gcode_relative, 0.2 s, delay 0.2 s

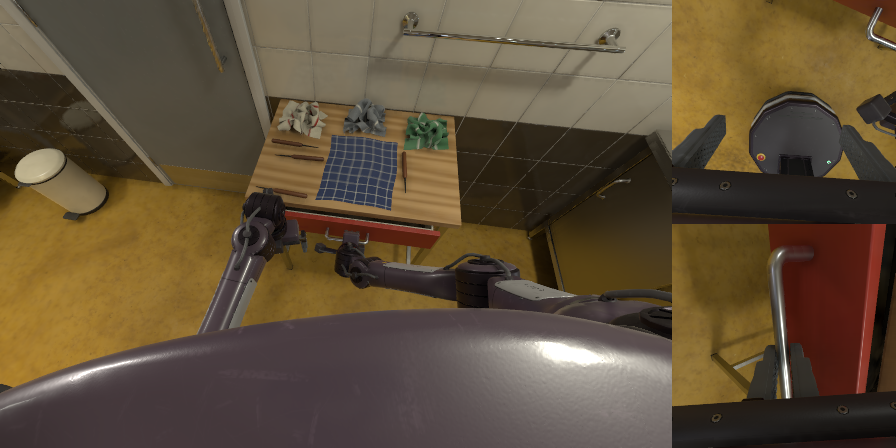R 509 -101 42, 63 -16 -76, 74 -19 65, 12. L 431 105 204, 0 0 -100, 0 -100 0, 110. Base. Camera 121 -7 902, 47 -5 -88, -11 -99 0

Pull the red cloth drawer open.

T1 G91 G1 X-4.8 Y1.2 Z0.0 A0.0 B0.0 C0.0 S0.0
